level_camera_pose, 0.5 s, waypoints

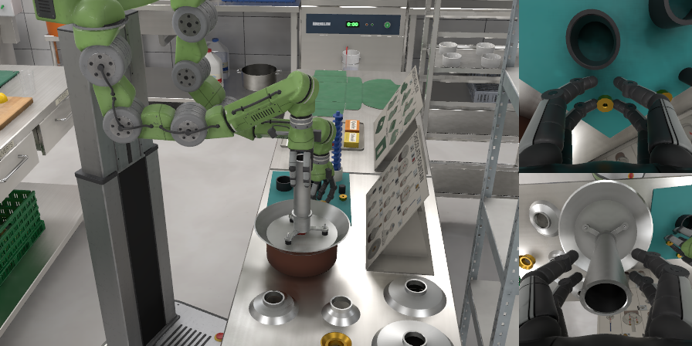R 95 865 1552, 1 100 0, 16 0 99, 72, tips 18 -44 147, 18 44 147, -18 44 147, -18 -44 147. L 169 1111 1813, 0 100 0, 79 0 61, 20, tips 18 18 147, 18 -18 146, -18 -18 146, -18 18 146. Base. Camera 1149, -1 48 87, 100 3 0
R524716638501600500516500599072t500500500i500500500m500500500r500500500 L542778703500600500579500561020t500500500i500500500m500500500r500500500 B500500500

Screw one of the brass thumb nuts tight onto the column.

R503708636527596494523500597075t500499500i500501500m500501500r500498500 L537753690500600500585500553020m500516494r500483494
